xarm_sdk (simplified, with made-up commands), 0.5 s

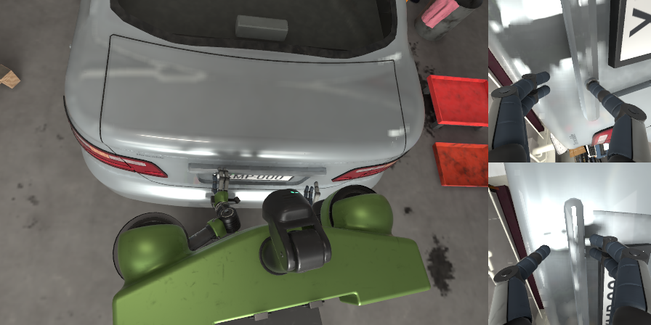R 289 -424 1023, 96 -27 1, 1 2 -100, 59, tips 0 -39 145, 12 38 146, -12 38 146. L 392 -7 1049, 98 -9 -16, -12 32 -94, 60, tips 0 39 145, 12 -38 146, -12 -38 146. Camera 25 152 2325, 30 -20 -93, -17 -97 16
right.set_servo_cartesian([289.1, -423.7, 1022.8, -89.5, 1.2, -105.9])
right.set_gripper_position(401)
right.move_thumb(0.0, -38.7, 145.2)
right.move_index(11.5, 37.8, 146.4)
right.move_middle(-11.5, 37.8, 146.4)
left.set_servo_cartesian([392.0, -6.6, 1048.7, -99.4, 17.6, -97.9])
left.set_gripper_position(402)
left.move_thumb(0.0, 39.2, 144.8)
left.move_index(11.5, -37.6, 146.4)
left.move_middle(-11.5, -37.6, 146.4)

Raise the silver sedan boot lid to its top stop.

right.set_servo_cartesian([319.0, -433.4, 1016.4, -89.7, 1.2, -105.9])
right.set_gripper_position(404)
right.move_thumb(0.0, -38.8, 145.0)
right.move_index(11.5, 38.2, 146.5)
right.move_middle(-11.5, 38.2, 146.5)
left.set_servo_cartesian([385.1, 13.0, 1019.9, -94.0, 21.9, -104.6])
left.set_gripper_position(404)
left.move_thumb(0.0, 39.1, 145.2)
left.move_index(11.5, -37.7, 146.5)
left.move_middle(-11.5, -37.7, 146.5)
